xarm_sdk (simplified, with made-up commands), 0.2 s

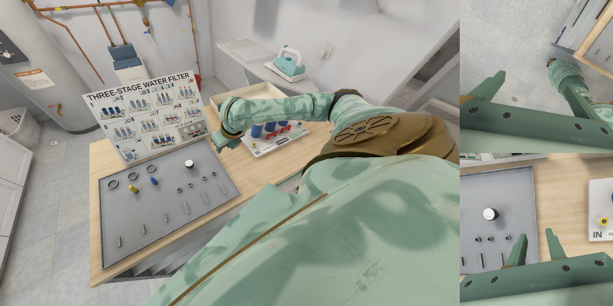R 386 -290 127, 32 -1 -95, -10 -100 -2, 34. L 318 466 334, 0 0 -100, 0 -100 0, 110. Base. Head -43 52. Camera 99 -51 575, 44 -42 -79, -69 -73 0
right.set_servo_cartesian([385.6, -289.9, 127.3, -178.6, -18.7, -5.9])
right.set_gripper_position(265)
left.set_servo_cartesian([317.7, 466.1, 334.0, -179.9, 0.0, 0.1])
left.set_gripper_position(850)
base.move(0.0, 0.0, 0.0)
head.move(-43.3, 52.4)

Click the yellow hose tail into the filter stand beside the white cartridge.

right.set_servo_cartesian([405.8, -237.1, 126.4, -178.3, -18.3, -5.1])
left.set_servo_cartesian([317.6, 466.1, 334.0, -180.0, 0.0, 0.0])
